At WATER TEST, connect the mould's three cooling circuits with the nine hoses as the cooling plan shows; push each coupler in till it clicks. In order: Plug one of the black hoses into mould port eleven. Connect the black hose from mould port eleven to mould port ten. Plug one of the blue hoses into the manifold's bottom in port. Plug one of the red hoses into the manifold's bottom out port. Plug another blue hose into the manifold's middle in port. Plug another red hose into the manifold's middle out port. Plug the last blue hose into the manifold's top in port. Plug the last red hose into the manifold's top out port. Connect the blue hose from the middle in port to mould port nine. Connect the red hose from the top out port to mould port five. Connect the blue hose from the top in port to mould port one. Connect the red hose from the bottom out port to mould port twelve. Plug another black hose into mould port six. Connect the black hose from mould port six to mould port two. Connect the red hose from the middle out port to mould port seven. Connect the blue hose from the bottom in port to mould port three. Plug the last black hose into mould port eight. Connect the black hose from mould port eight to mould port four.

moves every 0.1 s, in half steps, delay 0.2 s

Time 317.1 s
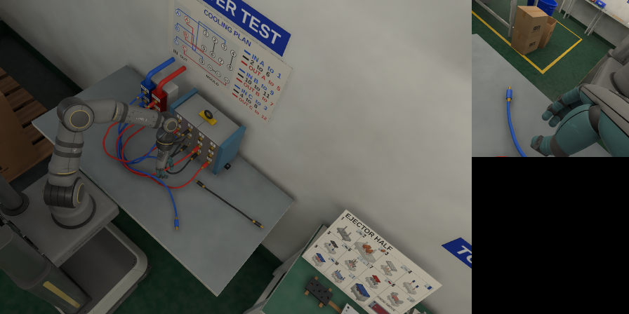C558 R497807405530595493442512420024t513521605i518557605m503558605e430729411

R534560429493568513500
R533570430494566514500
R531576434497564514500
R527578444497556511500
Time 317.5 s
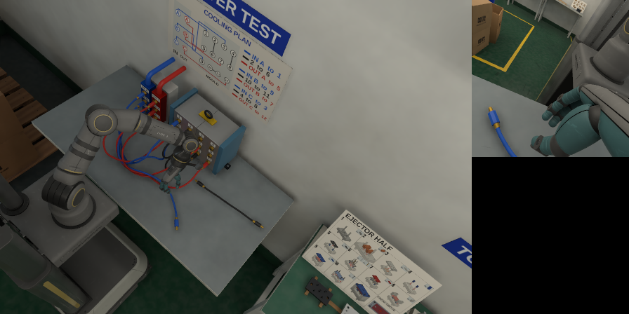C558 R503817392516596477413502451024t513521605i518557605m503558605e448742413

R521572458498544510500
R512560475500528506500
R506548486501518504500
R503530494
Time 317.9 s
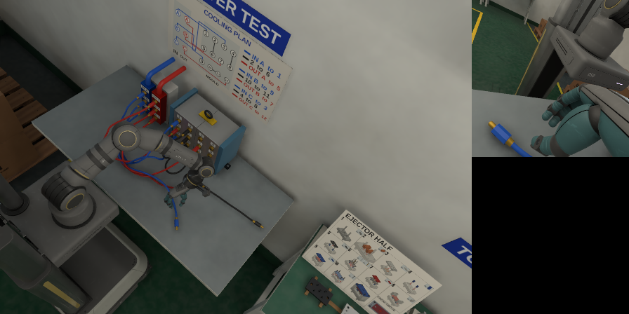C558 R507830382499596472402494482024t513521605i518557605m503558605e463755408

hold
hold
hold
R502512482
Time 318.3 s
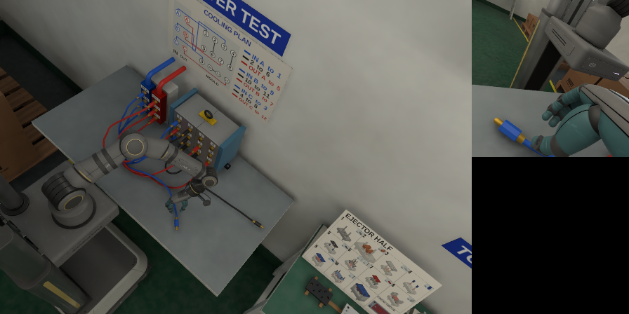C558 R507836381497596473401493487024t513521605i518557605m503558605e465758407

R505526468
R505538465500502500500
R505540476
R502538487
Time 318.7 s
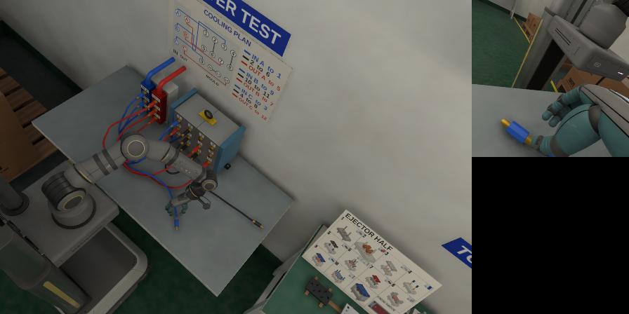C558 R508839377497596473401493487024t513521605i518557605m503558605e467760406

R500532494
R500526500
R500520500
R500512500
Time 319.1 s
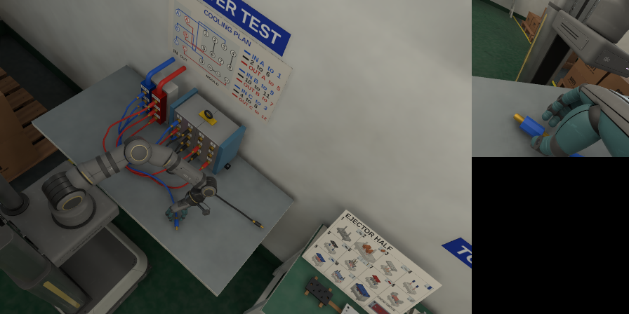C558 R508846375497596473401493488024t513521605i518557605m503558605e469764405

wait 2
R500500500
hold
Rt500503500i500498500m500498500
Rt500505500i500496500m500496500
Ri500496500m500496500
Rt500505500i500496500m500496500
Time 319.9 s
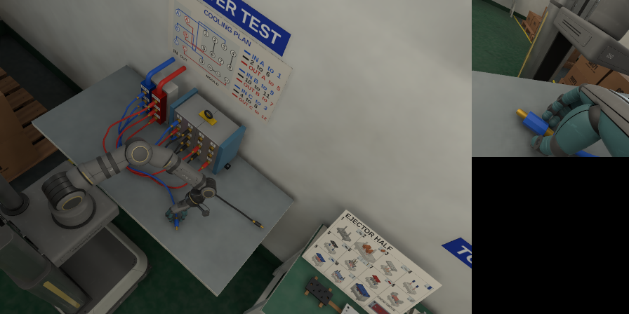C558 R508847375497596473401493488022t513522605i518556605m503557605e469765405

Rt500505500i500495500m500496500
Rt499500500i501500500m500496500
Ri500501500m500495500
Rm500495500
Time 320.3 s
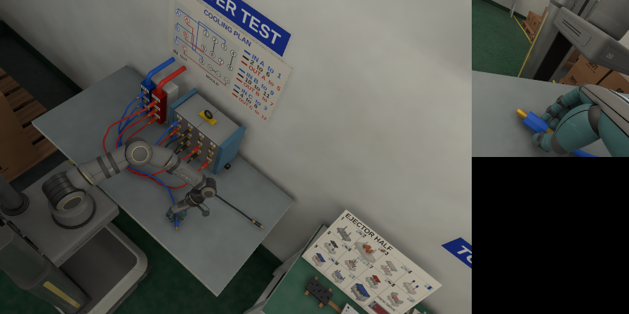C558 R508847375497596473401493488015t513525605i518553606m503552605e469765405

Rm500495500
Rt500506498i500497499m500499499
Rt501514496i500492498m500497498
Rt502521493i499487496m501495497
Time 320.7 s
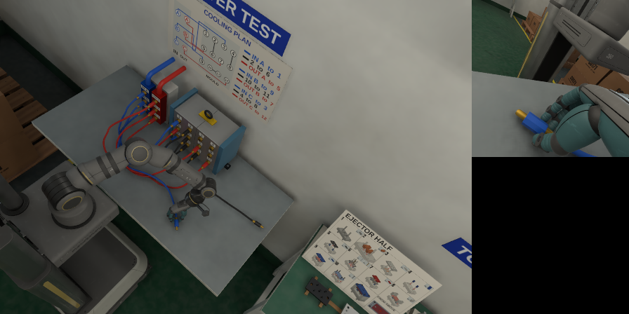C558 R508847375497596473401493488015t513524605i518554606m503549606e469765405

Rt502522492i499486495m501492497
Rm501492496
R500498500t501514495i500490496m500494497
R501484501
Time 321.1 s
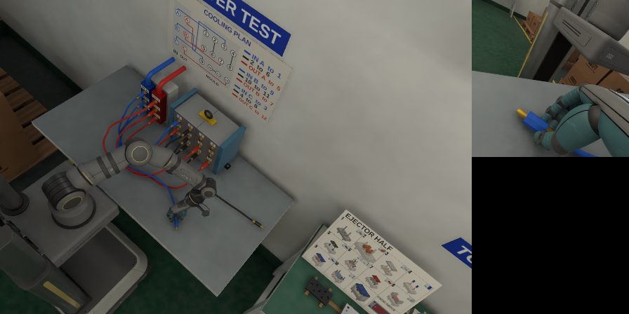C558 R508847375497596473401493488010t513528604i517552605m504549605e469765405

R501466504499498499500i500491497
R500446511500484497500m500495498
R497434520502468493500
R495428532502450490500
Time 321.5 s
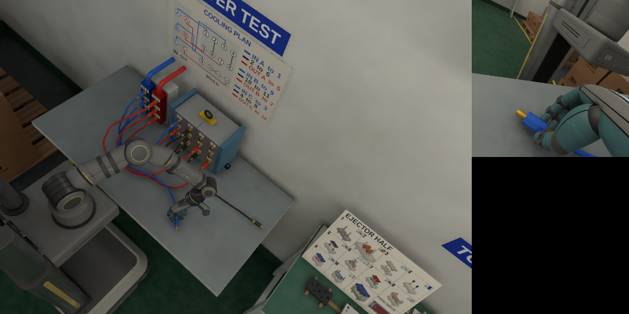C558 R508844376497596473401494487011t513527604i518552605m504549605e467761406

R493428542503438489500
R493432551505430487500t502517494i499489496m500494497
R493440554507426487500t502519493i499488496
R496448556509426486500t502521492i499487495m500493497
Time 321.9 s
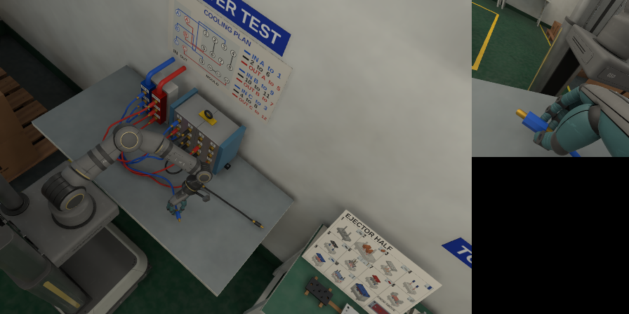C558 R508831382512596476410500457011t513527604i518552605m503549605e454748413

R496454556510426488500
R497460558510426490500
R497464558512426492500t501515495i500491497m501496498
R497468558513426493500
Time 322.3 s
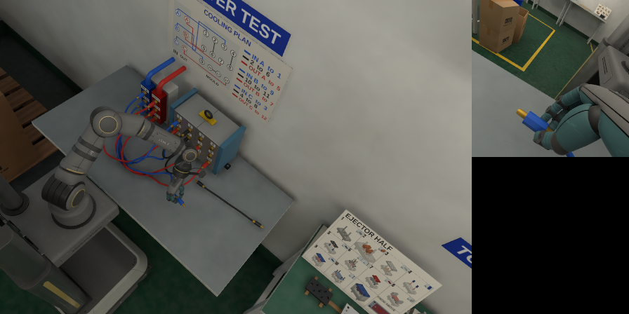C558 R507822392528596491438510422010t513528604i518552605m503549605e439736414

R499472559514428495500
R499474559516428496500i499490497
R500474561516426496500
R501472562516426499500
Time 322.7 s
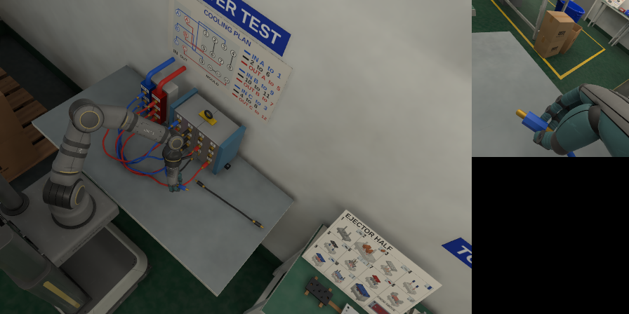C558 R507816403531594513480519404011t513527604i518552605m504549605e429726409

R503470564516426502500
R505468567515426505500
R510468568515426505500t501517494m500495498
R517470573515428505500t501515495
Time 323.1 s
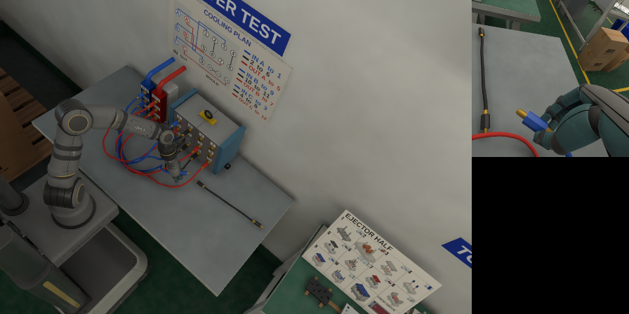C558 R507811415520592534524529407011t513527604i518552605m504549605e426719399

R526474574514432506500
R535482572511442506500t501517494i499489496m500494498
R542490565508456506500t502520492i499487495m500493497
R540496553504474504500t502521492i499486495
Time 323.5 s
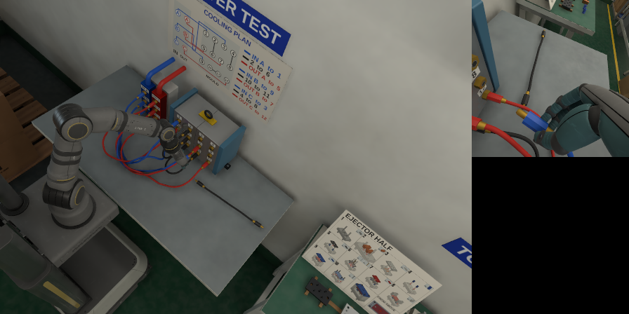C558 R509806429499589546559537429011t513528604i518552605m503549605e430718395

R536500543503488503500
R522500526
hold
Rt501518493i500488496m501494497
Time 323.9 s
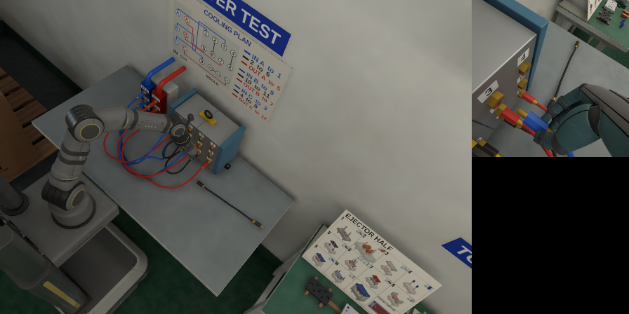C558 R515805438489588547569540440010t513528604i517552605m503549605e436722399

Rt501515495i500490497m501495498
hold
R501500501
R505500509497496503500
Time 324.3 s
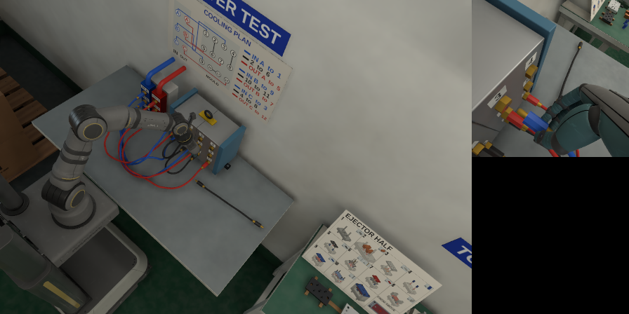C558 R516805439489588547569541440011t513528604i517553605m503549605e436722399

R510498516494494506500
R511498517494494506500
R508498514
R507500507
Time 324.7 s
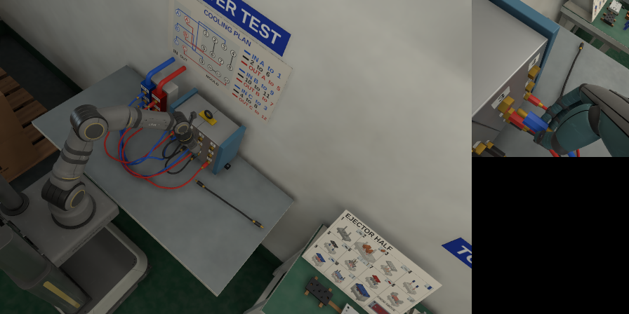C558 R517805441487588545570541441011t513528604i517553605m503550605e438724401

R506500506
R507500507
R507498507
hold
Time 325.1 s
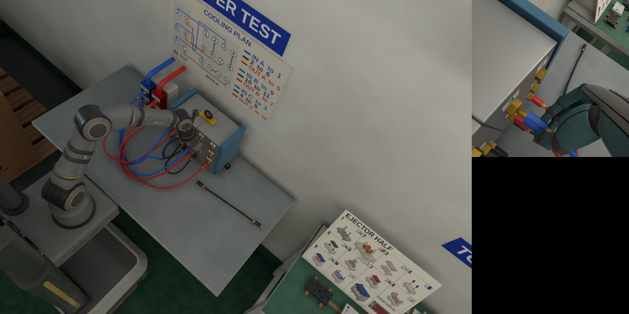C558 R518805442486589544570541441011t513528604i517553605m503549605e439725402

hold
R503500503t502517494i500489496m500493497
Rt502519493i500487496
Rt503521492i500486495m501492496
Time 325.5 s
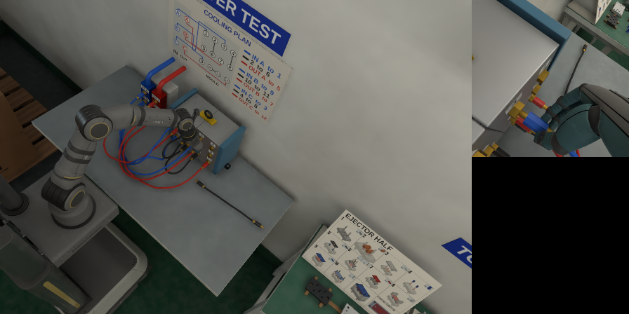C558 R518805443486589544570541441011t512528604i517552605m503549605e440726403

hold
R504500504
R507500510
R510500513
R510498516
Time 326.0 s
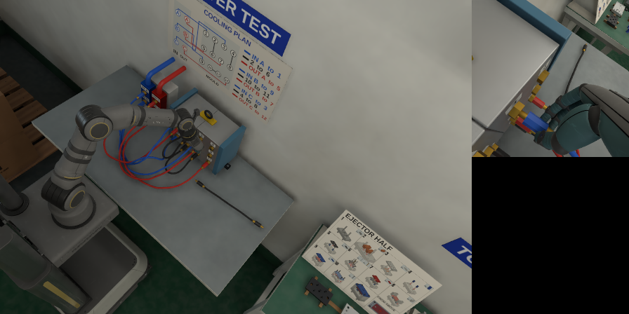C558 R519805443486589544570541441010t512528604i518552605m504549605e440726403

R510498516
R509498519
R512498522
R511498523
